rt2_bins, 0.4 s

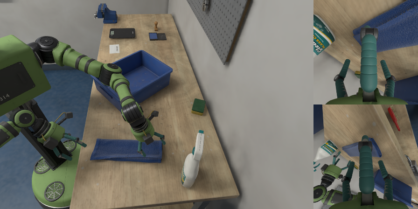R 436 30 985, 48 34 -81, -65 -48 -59, 80. L 651 254 956, 26 19 -95, -77 -56 -32, 100. Camera 919 -80 1690, -41 54 -74, 78 63 3

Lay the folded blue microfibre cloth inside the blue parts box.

0 128 127 128 128 128 128 56 128 128 128 127 128 128 6
